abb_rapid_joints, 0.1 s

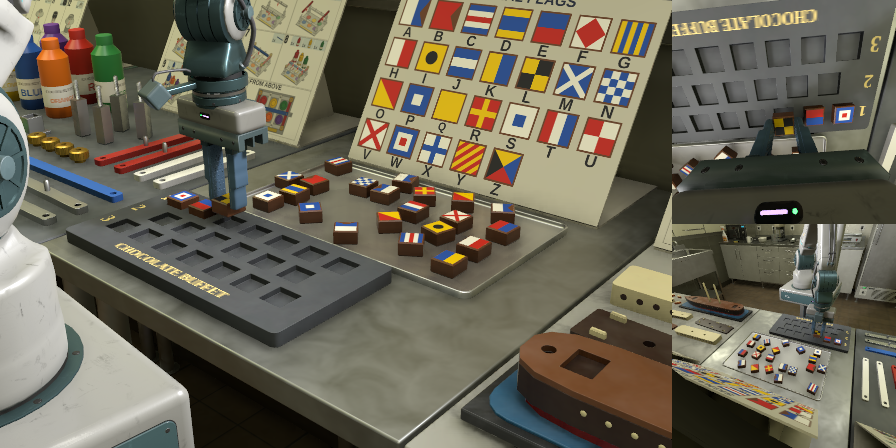R joints -34 33 -4 115 3 32 22, 452 236 57, 1 0 -100, -10 99 0, 29. Torso joints 527. Camera -62 -542 423, 61 68 -41, 74 -67 -2
MoveAbsJ [-34.0,32.9,-3.6,114.9,3.2,31.9,22.4], vmax, fine, tool0;
g_MoveTo 28.7;
Set_torso [527.4];

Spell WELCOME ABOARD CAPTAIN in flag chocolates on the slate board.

MoveAbsJ [-34.0,33.3,-3.5,114.9,3.3,31.7,22.4], vmax, fine, tool0;
g_MoveTo 0.0;
